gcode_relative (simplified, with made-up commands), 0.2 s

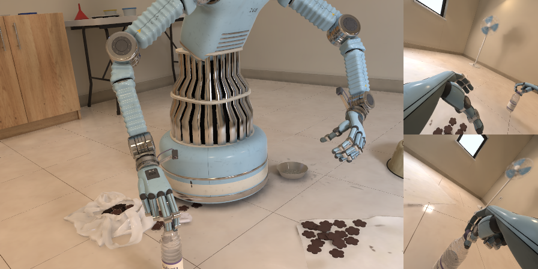R 387 -559 224, 14 -2 -99, 88 -45 14, 22, tips 15 71 126, 26 109 128, 6 110 127, -10 64 58, -22 62 51. L 550 -17 305, -58 -62 -53, -74 67 2, 95, tips 17 -34 127, 25 -145 127, 6 -145 127, -11 -146 122, -27 -148 106. Camera 1053 -1039 739, -69 64 -32, 70 71 -7

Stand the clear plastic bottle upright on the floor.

T1 G91 G1 X-0.9 Y-7.0 Z-16.7 A-1.1 B0.8 C-1.0 S7.3
T2 G91 G1 X0.0 Y0.0 Z0.0 A0.0 B0.0 C0.0 S94.8
